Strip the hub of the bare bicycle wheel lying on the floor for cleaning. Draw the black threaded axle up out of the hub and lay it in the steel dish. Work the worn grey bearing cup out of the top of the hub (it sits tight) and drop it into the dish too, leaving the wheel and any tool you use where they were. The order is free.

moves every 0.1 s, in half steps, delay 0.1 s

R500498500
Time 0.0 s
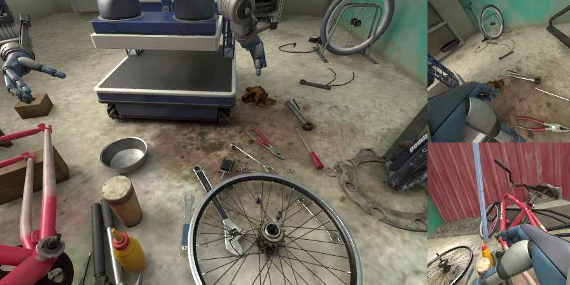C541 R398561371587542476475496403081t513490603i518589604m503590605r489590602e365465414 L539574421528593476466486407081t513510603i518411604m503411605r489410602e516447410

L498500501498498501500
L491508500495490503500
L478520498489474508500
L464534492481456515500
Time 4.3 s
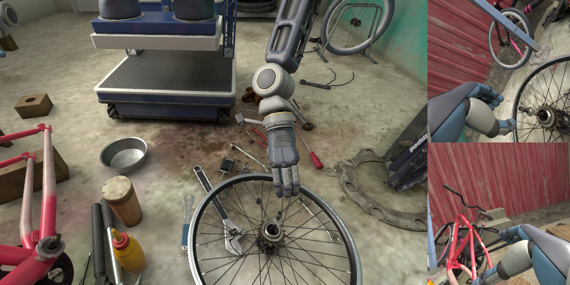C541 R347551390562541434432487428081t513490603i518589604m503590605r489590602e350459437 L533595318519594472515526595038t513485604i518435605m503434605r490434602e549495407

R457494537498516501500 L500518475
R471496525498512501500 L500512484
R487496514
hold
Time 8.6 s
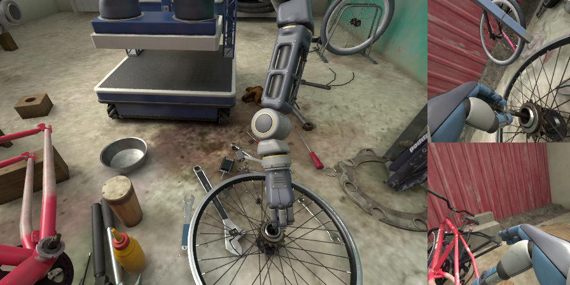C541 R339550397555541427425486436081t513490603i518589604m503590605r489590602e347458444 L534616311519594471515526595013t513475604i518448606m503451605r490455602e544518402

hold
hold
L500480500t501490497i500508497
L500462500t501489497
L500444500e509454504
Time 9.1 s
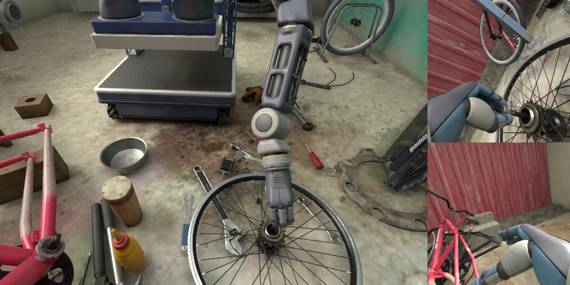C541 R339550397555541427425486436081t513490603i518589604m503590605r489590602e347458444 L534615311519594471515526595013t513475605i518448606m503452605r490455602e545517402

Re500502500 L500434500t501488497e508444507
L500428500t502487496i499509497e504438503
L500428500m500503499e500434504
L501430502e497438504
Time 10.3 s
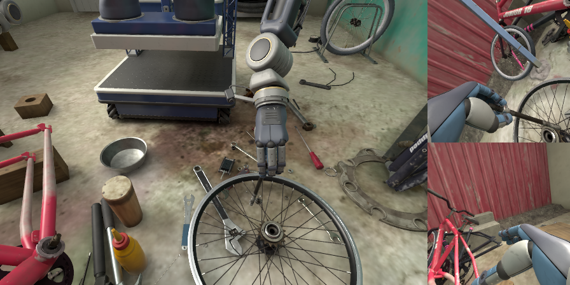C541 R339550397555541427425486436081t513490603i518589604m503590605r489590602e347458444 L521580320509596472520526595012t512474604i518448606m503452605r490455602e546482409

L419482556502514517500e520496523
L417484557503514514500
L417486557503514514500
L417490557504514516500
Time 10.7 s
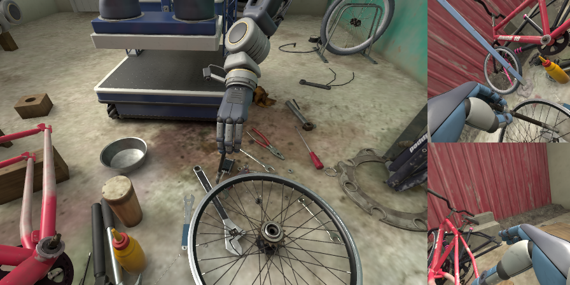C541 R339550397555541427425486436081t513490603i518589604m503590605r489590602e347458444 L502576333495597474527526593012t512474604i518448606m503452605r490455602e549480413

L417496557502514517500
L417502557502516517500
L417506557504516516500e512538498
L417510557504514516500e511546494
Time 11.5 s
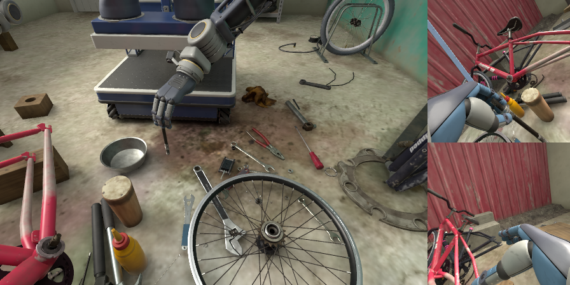C541 R339550397555541427425486436081t513490603i518589604m503590605r489590602e347458444 L466579358468593484540529587011t512474604i518448606m503452605r490455602e552493411

L421530555504514516500
L421534552504514516500
L421534552503514514500e482590485
L422536554503514514500e477592487
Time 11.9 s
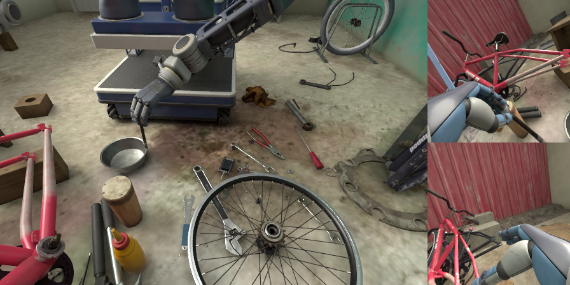C541 R339550397555541427425486436081t513490603i518589604m503590605r489590602e347458444 L448586370456589490546532583011t512474604i518448606m503452605r490455602e550510406

L424534553503514514500e469590490
L430530547502512512500e470578491
L440526540502510512500e472568495
L458518528500506509500e478548498
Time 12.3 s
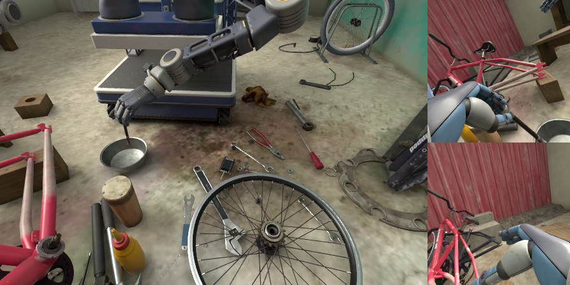C541 R339550397555541427425486436081t513490603i518589604m503590605r489590602e347458444 L431594381446584497550535579011t512474604i518449606m503452605r490455602e544529404

L476510515500504504500t503489497i499510497e488528500
L490502508
hold
hold
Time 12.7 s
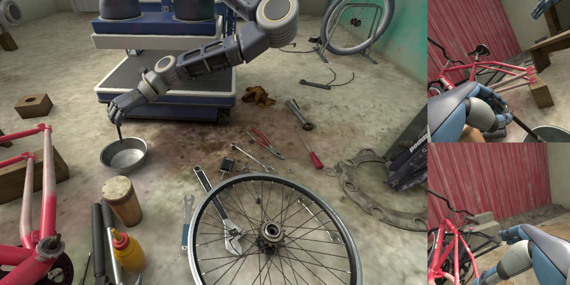C541 R339550397555541427425486436081t513490603i518589604m503590605r489590602e347459444 L425597385443582499552537577011t512474604i517449606m503452605r490455602e541536403

hold
L498514501
L497530504
L496542505
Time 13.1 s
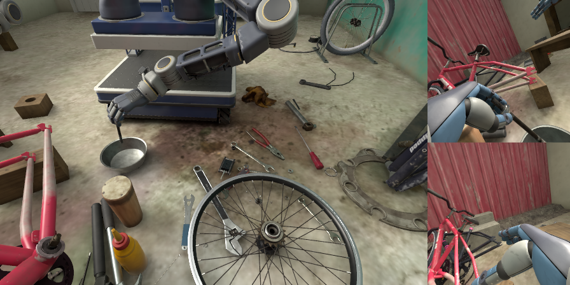C541 R339550397555541427425486436081t513490603i518589604m503590605r489590602e347458444 L425598385443582499552537577011t512474604i517449606m503452605r490455602e540537404

L494550506e487538509
L493556508e478528498
L493554508e474520489
L496552505e476518490
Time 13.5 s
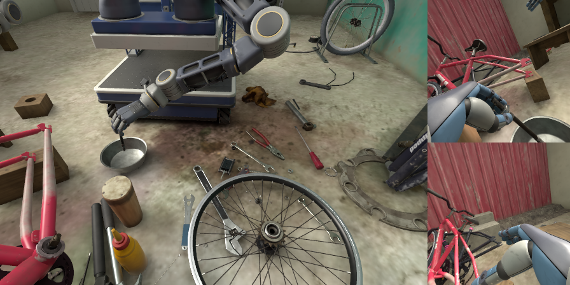C541 R339550397555541427425486436081t513490603i518589604m503590605r489590602e347458444 L423609387443582499552537577011t512474604i517449606m503452605r490455602e537545405

L500548500501502502500e482518496
L510538490505500504500e495512503
L518530483506500506500e504508507
L521528480507500508500e506508511
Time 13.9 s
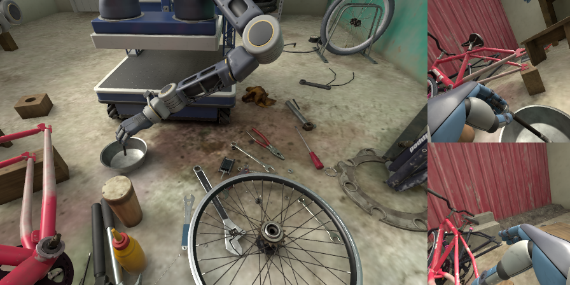C541 R339550397555541427425486436081t513490603i518589604m503590605r489590602e347458444 L424620386441581501551536578011t513474604i517449606m503452605r490455602e534548404

L520530482507500508500e505514513
L518532483506500506500e504518516
L516534484506500506500e501520515
L514530488506500506500e499520514
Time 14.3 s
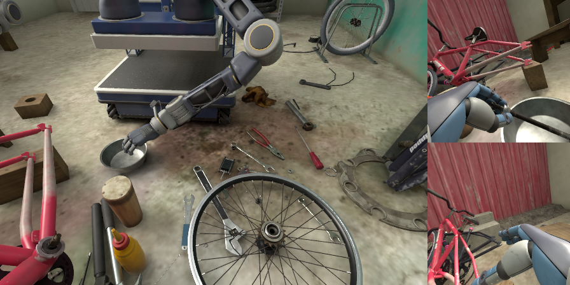C541 R339550397555541427425486436081t513490603i518589604m503590605r489590602e347458444 L428627382437578505550535579010t513474604i517449606m503453605r490455602e535551407

L510526492505500504500e498518513
L506514494
Lt500489497i500510496m501501499
hold
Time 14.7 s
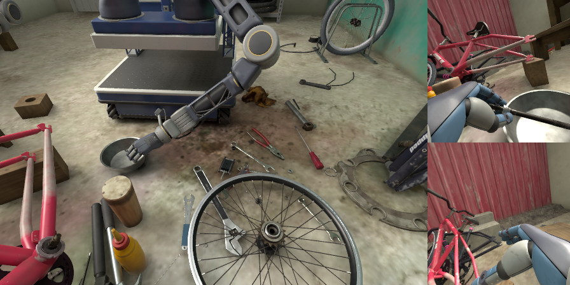C541 R339550397555541427425486436081t513490603i518589604m503590605r489590602e347458444 L430632380435576507549534580010t514474604i517449606m503453605r490455602e534555410

hold
Lt500493498i499506498m500501500
Lt501499500i500501500
Lt501502500i500498500m500499500r500498500
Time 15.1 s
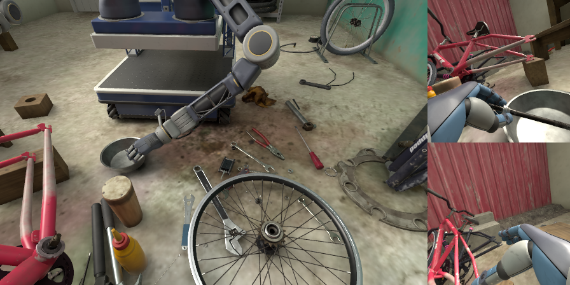C541 R339550397555541427425486436081t513490603i518589604m503590605r489590602e347458444 L430632380435576507548534580011t513474604i518449605m504453605r490455602e534555410

Lt501504500i500496500m500496500r500496500
Lt500507500i500492500m500491500r500488500
Lt500508500i500491500m500488500r500485500
Lt499504500i500494500m500490500
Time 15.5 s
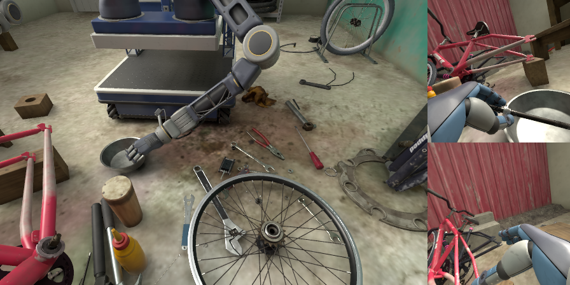C541 R339550397555541427425486436081t513490603i518589604m503590605r489590602e347458444 L430632380435576507548534580019t514479605i518445605m504448605r490451602e534555410

Li500498500m500495500
hold
Lt500499500
hold
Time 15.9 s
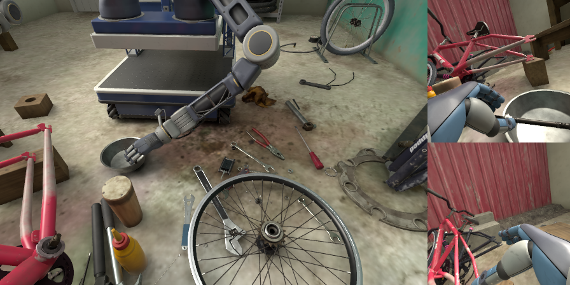C541 R339550397555541427425486436081t513490603i518589604m503590605r489590602e347458444 L430632380435576507548534580031t513483605i518439606m504439605r490439602e534555410

hold
L500480500t500504500i500496500m500496500r500496500e499478482
L500460500e497450461
L501436502e492420443
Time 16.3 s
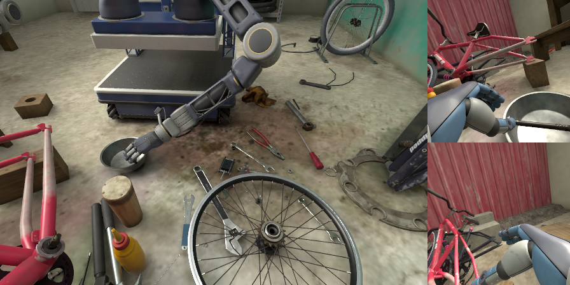C541 R339550397555541427425486436081t513490603i518589604m503590605r489590602e347458444 L430629380435576507548534580034t513484605i518437606m504437605r490437602e534553408

L502416499e499408448
L512404498
L525406495502498499500
L546424488505484497500
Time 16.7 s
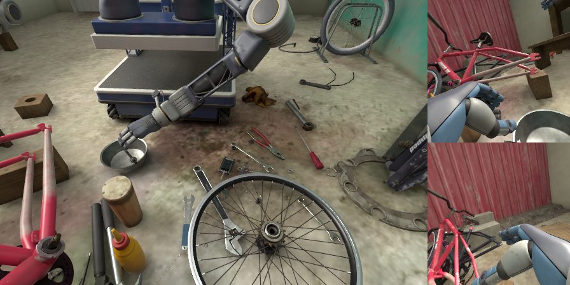C541 R339550397555541427425486436081t513490603i518589604m503590605r489590602e347459444 L432611380435576507548534581038t513486605i518435606m504435605r490435602e535535398

L565448485506472494500
L582466483507468492500
L592474481509466491500
L598478478509466491500
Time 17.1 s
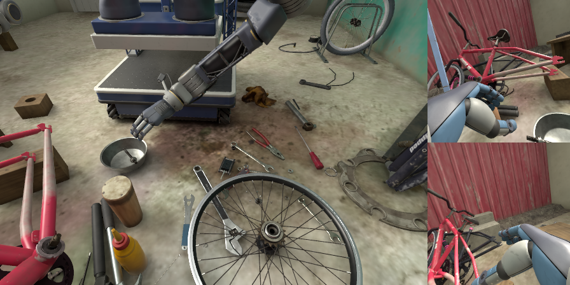C541 R339550397555541427425486436081t513490603i518589604m503590605r489590602e347458444 L447601376439579498533528590038t513486605i518435606m504435605r490435602e542518400

L598480478509466491500
L598480478507466492500
L597480477507466492500
L597480477509466491500
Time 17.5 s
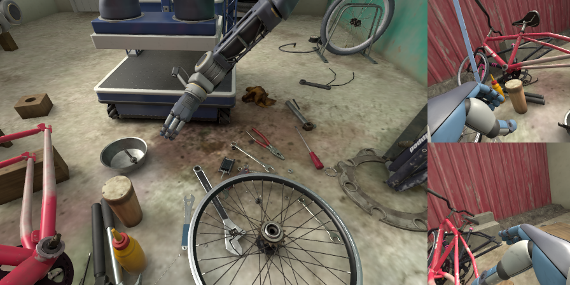C541 R339550397555541427425486436081t513490603i518589604m503590605r489590602e347458444 L468597371446583488510521597038t513486605i518435606m504435605r490435602e550505407

L596480479509466491500
L595482482509466491500
L594486485509466491500e514456529
L592490489507466492500e508464523
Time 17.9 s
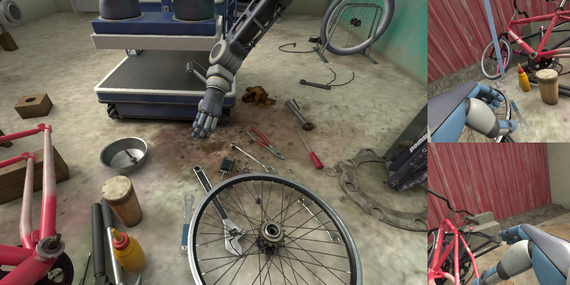C541 R339550397555541427425486436081t513490603i518589604m503590605r489590602e347458444 L490593366456588481485514598038t513486605i518435606m504435605r490435602e554493413

L591492491507464492500e502464517
L590496494509466491500e498466513
L589498497509466491500e496470509
L589502499509466491500e498476508
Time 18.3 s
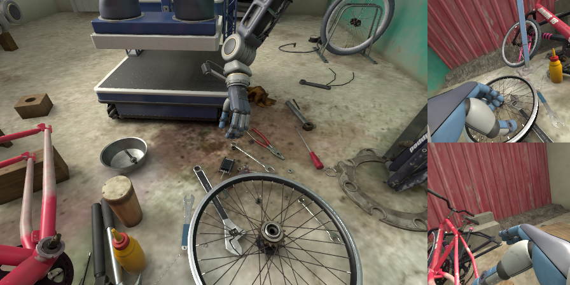C541 R339550397555541427425486436081t513490603i518589604m503590605r489590602e347458444 L510593364467591476461510592038t513486605i518435606m504435605r490435602e555485418

L587506505509466491500e498484505
L584510508509466491500e496488502
L583512509509466491500e497494499
L583516514509466491500
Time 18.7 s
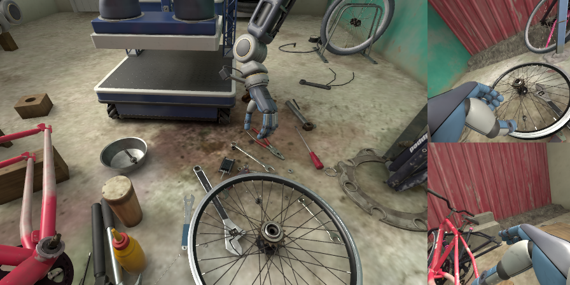C541 R339550397555541427425486436081t513490603i518589604m503590605r489590602e347458444 L529595365480595475440508579038t513486605i518435606m504435605r490435602e555481419

L582518517508466489500
L580522520509466491500
L579524523509466491500
L579528527509466491500e505522497
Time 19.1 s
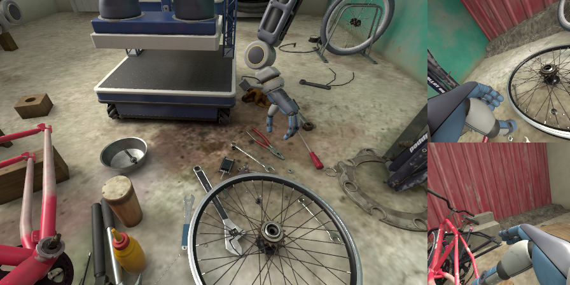C541 R339550397555541427425486436081t513490603i518589604m503590605r489590602e347458444 L548599369492597478422508562038t513486605i518435606m504435605r490435602e554481418

L576532531509466491500
L576534531509464491500
L575534532509466491500
L575534532509466491500e507536496
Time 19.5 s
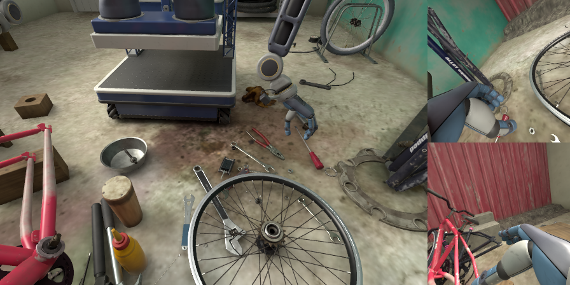C541 R339550397555541427425486436081t513490603i518589604m503590605r489590602e347458444 L565607375504599483409511540038t513486605i518435606m504435605r490435602e555486417

L576534531509466491500
L576534531508466489500
L575534532508466489500
L565534528509466491500
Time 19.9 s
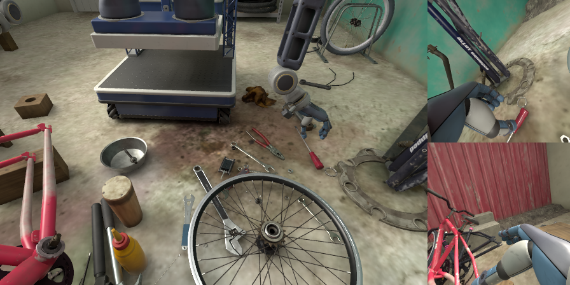C541 R339550397555541427425486436081t513490603i518589604m503590605r489590602e347458444 L582614382515599492403516516038t513486605i518435606m504435605r490435602e556494416

L559536525507468492500
L547546520506478494500e504560498
L536556517503488496500
L521550509
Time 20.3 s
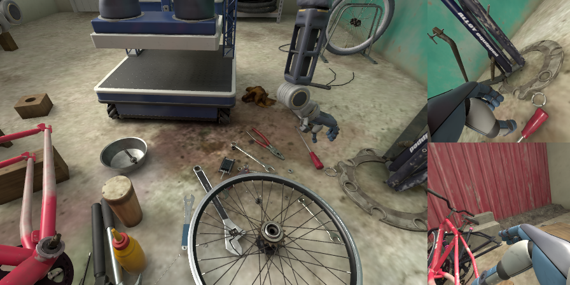C541 R339550397555541427425486436081t513490603i518589604m503590605r489590602e347458444 L594624387520598500402520498038t513486605i518435606m504435605r490435602e557505415

L506536503
L500518500500500500500
hold
hold
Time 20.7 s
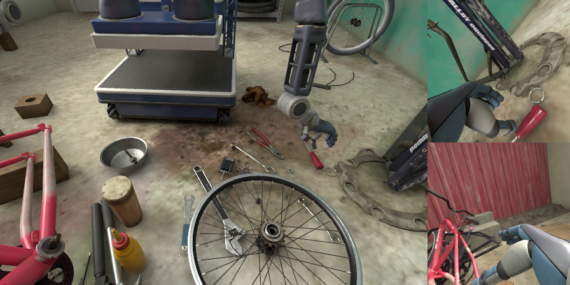C541 R339550397555541427425486436081t513490603i518589604m503590605r489590602e347458444 L596631388521598501402521496038t513486605i518435606m504435605r490435602e556514415

L499514498
L499530498
L500544500
L500550500
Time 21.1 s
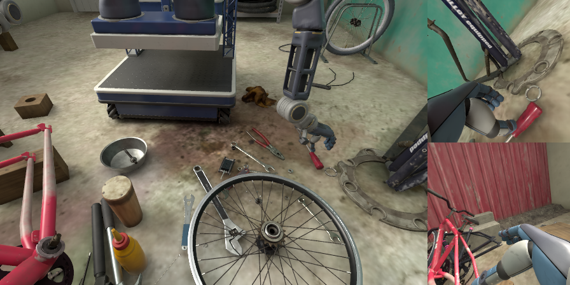C541 R339550397555541427425486436081t513490603i518589604m503590605r489590602e347458444 L596635388521598501402521496038t513486605i518435606m504435605r490435602e556517414

L500548500
L500540500e494544506
L498534501e495538507
L498526501
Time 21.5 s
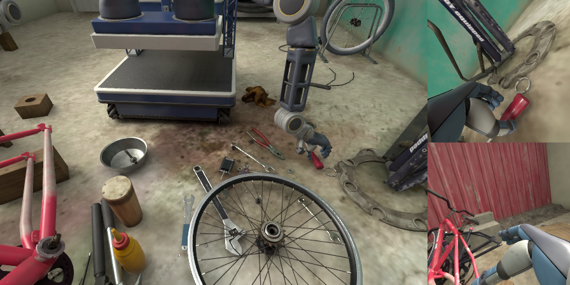C541 R339550397555541427425486436081t513490603i518589604m503590605r489590602e347458444 L596645388521598501402521497038t513486605i518435606m504435605r490435602e554528414

L500514500
hold
hold
Lt500494500i500506500m500505500r500505500
hold
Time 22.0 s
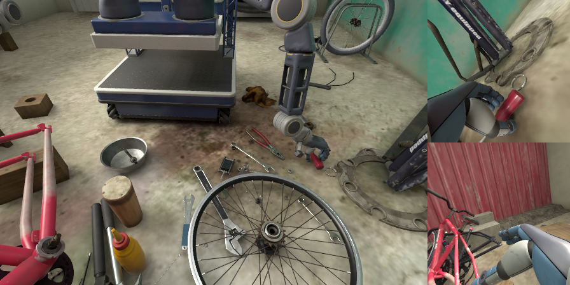C541 R339550397555541427425486436081t513490603i518589604m503590605r489590602e347458444 L596648388521598500402521497038t512486604i518435606m504435605r490435602e553531415

Li500506500m500505500r500506500
Li500506500m500505500r500506500
Lt500495500i500506500m500505500r500506500
Lt500494500i500506500m500505500r500506500
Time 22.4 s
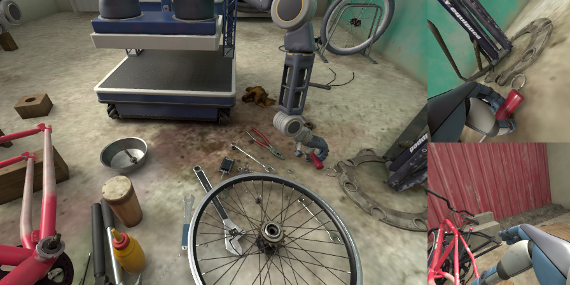C541 R339550397555541427425486436081t513490603i518589604m503590605r489590602e347458444 L595648388520598500402520497030t512484605i518442606m504441605r490442602e553531415

Lt500499500i500507500m500505500r500506500
Li500501499m500505500r500506500
Lm500505500r500506500
Lm500505500r500506500
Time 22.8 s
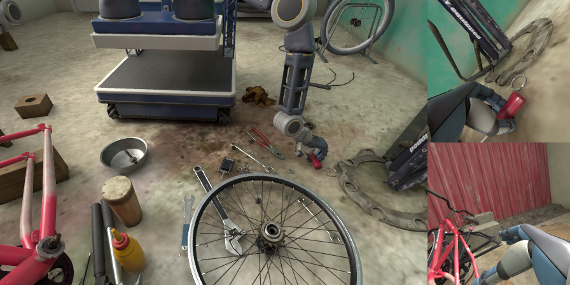C541 R339550397555541427425486436081t513490603i518589604m503590605r489590602e347458444 L596648388520598500402520497024t512485605i518448606m504448605r490449603e553531415

Lt501492499i500505499m500500499r500503500
Lt501486498i500508499m500501499r500502499
Lt501481496i499510498m500502498
Lr500503499
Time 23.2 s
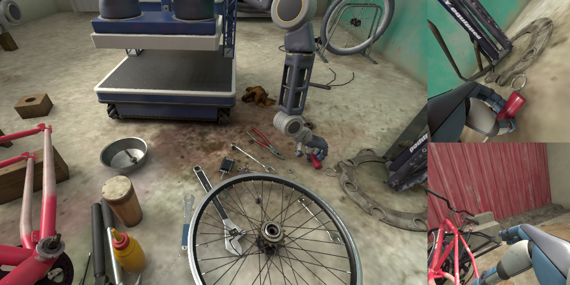C541 R339550397555541427425486436081t513490603i518589604m503590605r489590602e347458444 L596648388521598500402521497022t513484605i518449605m504449605r489453603e553531415

Li499510497m500505498
Lr501504498
Li500511496
L500498500
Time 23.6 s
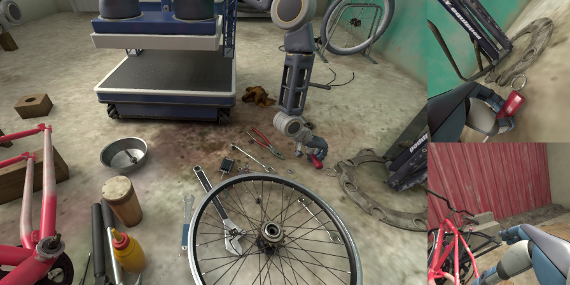C541 R339550397555541427425486436081t513490603i518589604m503590605r489590602e347458444 L596648388521598500402521497020t513482605i517449606m503449605r489453603e553531415

L500484500
L500464500t500484496m500503499r500502499
L503440501
L500424500
